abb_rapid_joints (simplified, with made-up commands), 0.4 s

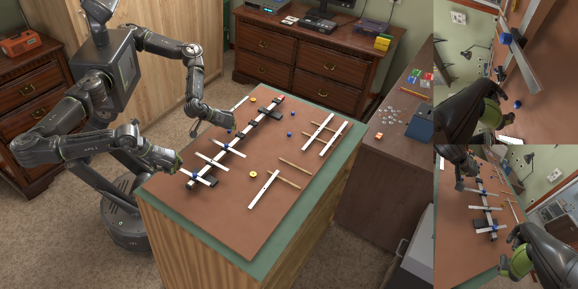R joints 88 107 -85 124 90 -56 4, 351 -420 1013, 0 0 -100, 97 26 0, 15, tips 18 26 107, 17 68 107, 6 43 74, -10 40 66, -21 39 60. L joints 82 -9 -103 74 37 -96 59, 528 -48 912, 16 62 -77, -97 26 0, 18, tips 15 -24 124, 15 -70 125, 7 -44 75, -10 -40 66, -22 -39 59. Torso joints 435. Base. Camera 646 -1194 1926, -11 71 -70, 99 12 -3
T_ROB_R: MoveAbsJ [88.1,106.6,-84.9,124.4,90.1,-55.6,3.6], v10, fine, tool0;
T_ROB_R: g_MoveTo 14.9;
T_ROB_R: Set_thumb [17.6,25.7,106.6];
T_ROB_R: Set_index [17.4,68.0,107.5];
T_ROB_R: Set_middle [6.2,43.3,74.0];
T_ROB_R: Set_ring [-9.6,40.3,65.7];
T_ROB_R: Set_little [-21.2,38.9,59.5];
T_ROB_L: MoveAbsJ [81.9,-8.6,-103.4,73.7,37.1,-96.0,58.6], v10, fine, tool0;
T_ROB_L: g_MoveTo 18.0;
T_ROB_L: Set_thumb [15.1,-23.8,124.4];
T_ROB_L: Set_index [15.4,-69.9,125.3];
T_ROB_L: Set_middle [6.5,-43.7,74.5];
T_ROB_L: Set_ring [-9.7,-40.2,65.9];
T_ROB_L: Set_little [-21.6,-38.8,59.4];
Set_torso [435.3];
Set_base [0.0,0.0,0.0];

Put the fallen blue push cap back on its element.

T_ROB_R: g_MoveTo 15.2;
T_ROB_R: Set_thumb [17.5,25.4,107.2];
T_ROB_R: Set_index [17.4,68.0,107.4];
T_ROB_R: Set_middle [6.2,43.4,73.7];
T_ROB_R: Set_ring [-9.7,40.0,64.9];
T_ROB_R: Set_little [-20.7,39.4,59.7];
T_ROB_L: MoveAbsJ [77.1,-8.7,-102.0,71.2,31.7,-95.7,57.6], v60, fine, tool0;
T_ROB_L: g_MoveTo 17.8;
T_ROB_L: Set_thumb [15.1,-23.6,124.3];
T_ROB_L: Set_index [15.3,-69.6,125.3];
T_ROB_L: Set_middle [6.5,-43.8,74.7];
T_ROB_L: Set_ring [-9.7,-40.2,65.2];
T_ROB_L: Set_little [-21.5,-38.8,59.3];
Set_base [-0.1,-0.1,0.0];
